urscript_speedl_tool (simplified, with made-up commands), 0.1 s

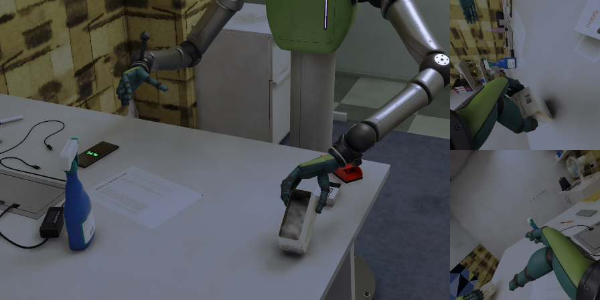R -246 707 1721, 59 19 -78, -77 -15 -62, 96, tips 15 -12 123, 21 106 124, 4 106 125, -13 107 122, -28 104 102. L 163 892 1397, -30 66 -69, 92 0 -40, 62, tips 16 -7 124, 21 -85 125, 4 -85 125, -12 -85 122, -27 -82 109. Camera 984, -2 46 89, 100 4 0

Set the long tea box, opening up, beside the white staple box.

right: speedl(in_tool([0.000, 0.000, 0.000, 0.00, 0.00, 0.00]), a=5)
right: rq_move(0)
right: set_thumb([0.000, 0.000, 0.000])
right: set_index([0.000, 0.000, 0.000])
right: set_middle([0.000, 0.000, 0.000])
right: set_ring([0.000, 0.000, 0.000])
right: set_little([0.000, 0.000, 0.000])
left: speedl(in_tool([0.128, -0.002, 0.018, -0.01, 0.10, -0.03]), a=5)
left: rq_move(129)
left: set_thumb([-0.015, -0.001, 0.001])
left: set_index([0.000, 0.000, 0.000])
left: set_middle([0.000, 0.000, 0.000])
left: set_ring([0.000, 0.000, 0.000])
left: set_little([0.000, 0.000, 0.000])
